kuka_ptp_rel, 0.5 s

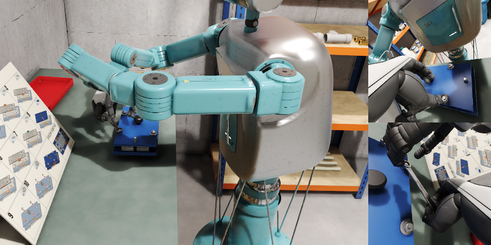R joints 69 32 -56 109 54 -76 20, 536 -73 42, 0 0 -100, 72 69 0, 0, tips 18 40 106, 19 50 107, 7 45 63. L joints 101 5 -85 56 126 -103 -87, 479 15 107, -13 10 -99, 83 55 -5, 40, tips 15 -19 125, 24 -74 125, 6 -74 126. Torso joints 206. Base. Camera 466 1002 635, -15 -86 -49, -99 15 5

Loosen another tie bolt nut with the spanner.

R: PTP_REL {A1 -0.16, A2 0.10, A3 0.00, A4 -0.03, A5 0.00, A6 0.17, A7 -0.10}
R: GRIP(0.1)
L: PTP_REL {A1 -10.25, A2 13.19, A3 5.42, A4 25.34, A5 -2.61, A6 25.96, A7 15.06}
L: GRIP(40.4)
